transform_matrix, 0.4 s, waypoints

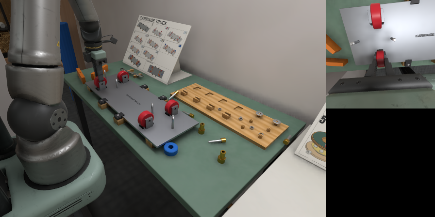R 315 340 59, 0 0 -100, 2 -100 0, 21. Base. Camera 27 -465 423, 53 65 -55, 78 -62 1
matrix: 1.000 0.021 -0.001 0.315 0.021 -1.000 -0.002 0.340 -0.001 0.002 -1.000 0.059; gripper: 0.021
base: 0.000 0.000 0.000

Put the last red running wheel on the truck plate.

matrix: 1.000 0.020 0.000 0.315 0.020 -1.000 -0.003 0.340 0.000 0.003 -1.000 0.053; gripper: 0.012
